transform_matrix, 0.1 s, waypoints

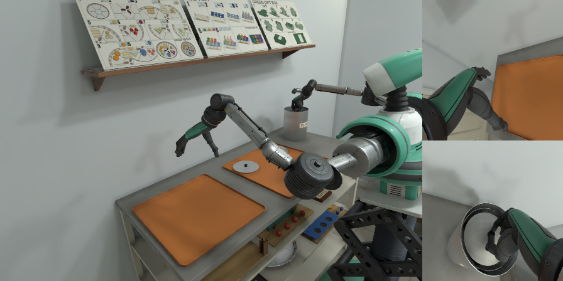R 689 -407 182, 2 0 -100, 91 -41 2, 4, tips 19 33 107, 18 58 109, 6 45 62, -10 43 56, -22 42 51. L 470 574 293, 1 0 -100, -85 -53 -1, 96, tips 15 21 118, 21 -114 119, 4 -115 120, -12 -115 117, -28 -112 97. Base. Camera -193 1035 664, 73 -57 -37, -64 -76 -7
right matrix: 0.406 0.914 0.021 0.689 0.914 -0.406 0.002 -0.407 0.010 0.018 -1.000 0.182; gripper: 0.004; thumb: 0.019 0.033 0.107; index: 0.018 0.058 0.109; middle: 0.006 0.045 0.062; ring: -0.010 0.043 0.056; little: -0.022 0.042 0.051
left matrix: 0.528 -0.849 0.005 0.470 -0.849 -0.528 0.003 0.574 0.001 -0.006 -1.000 0.293; gripper: 0.096; thumb: 0.015 0.021 0.118; index: 0.021 -0.114 0.119; middle: 0.004 -0.115 0.120; ring: -0.012 -0.115 0.117; little: -0.028 -0.112 0.097
base: 0.000 0.000 0.000

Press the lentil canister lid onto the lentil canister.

right matrix: 0.407 0.913 0.034 0.688 0.914 -0.407 -0.008 -0.407 0.007 0.035 -0.999 0.181; thumb: 0.019 0.032 0.107; index: 0.018 0.059 0.109; middle: 0.006 0.046 0.062; little: -0.021 0.041 0.051
left matrix: 0.528 -0.849 0.006 0.469 -0.849 -0.528 0.008 0.576 -0.003 -0.009 -1.000 0.292; little: -0.028 -0.113 0.096
